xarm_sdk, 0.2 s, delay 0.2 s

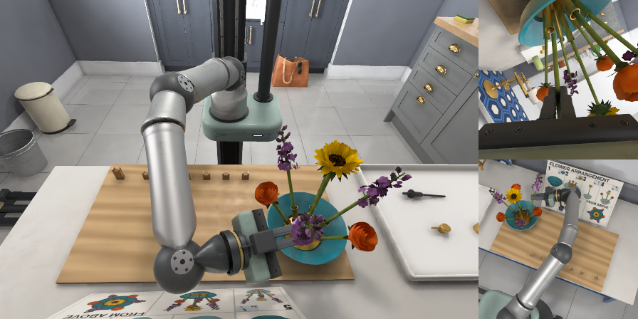R 659 146 178, -33 93 -18, -91 -25 34, 6. Camera 868 17 593, -69 3 -72, 1 100 3
arm.set_servo_cartesian([658.9, 146.1, 177.7, 118.8, 67.4, -133.7])
arm.set_gripper_position(48)

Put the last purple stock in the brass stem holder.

arm.set_servo_cartesian([658.0, 154.1, 175.0, 116.8, 71.1, -134.0])
arm.set_gripper_position(2)
